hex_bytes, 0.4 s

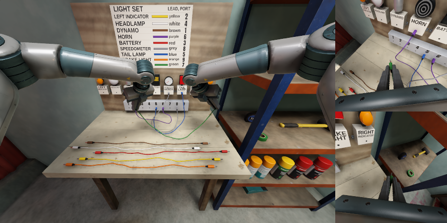R 264 291 540, 64 71 29, 65 -29 -71, 10. L -179 301 543, -36 82 44, 78 1 63, 11. Base. Camera 448, 0 51 86, 100 0 0

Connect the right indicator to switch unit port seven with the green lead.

99C77783693D9034A5FF4633B796F95F17FDB0EFF2800800800
